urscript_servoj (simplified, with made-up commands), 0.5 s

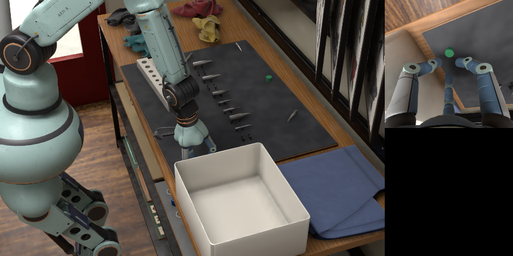R joints 36 38 118 33 12 -108, 356 -269 58, 14 -5 -99, 75 65 7, 32, tips 0 -24 147, 20 12 147, -20 12 147. Torso joints 282. Base. Camera -45 -1430 1151, 25 74 -62, 94 -34 -3
servoj([0.6299, 0.6556, 2.0602, 0.5783, 0.2132, -1.8904])
rq_move(198)
set_thumb([0.000, -0.024, 0.147])
set_index([0.020, 0.012, 0.147])
set_middle([-0.020, 0.012, 0.147])
set_torso([0.282])
set_base([0.000, 0.000, 0.0000])

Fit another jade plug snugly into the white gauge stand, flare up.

servoj([0.6279, 0.7110, 2.0737, 0.8135, 0.1594, -2.1272])
set_index([0.021, 0.012, 0.147])
set_middle([-0.020, 0.011, 0.146])
